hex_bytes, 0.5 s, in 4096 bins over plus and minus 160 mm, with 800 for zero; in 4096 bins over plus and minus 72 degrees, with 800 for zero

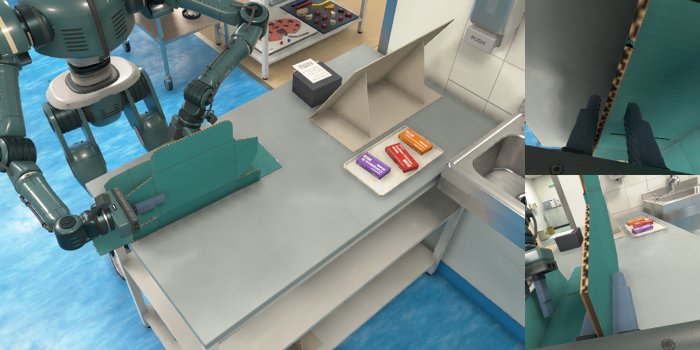R -248 886 751, 83 9 55, 55 4 -83, 3. L -245 988 965, -35 88 -33, 55 -10 -83, 26. Base. Camera 1888, 0 73 68, 100 1 0

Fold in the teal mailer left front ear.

800800800800800800FFFA3D75B6DB76884E7D0903800800800
